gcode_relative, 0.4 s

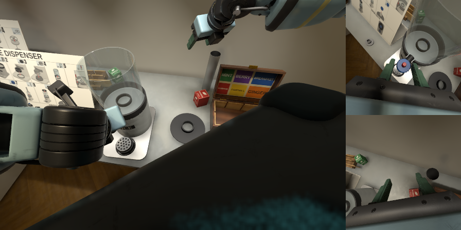R 536 -351 280, 58 -6 -81, -12 -99 -1, 65. L 416 39 216, 62 -1 -78, -2 -100 0, 45. Base. Camera 154 -34 544, 49 -27 -83, -48 -88 0

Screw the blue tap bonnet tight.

T2 G91 G1 X-0.3 Y-0.8 Z0.3 A0.1 B0.1 C11.6 S34.1
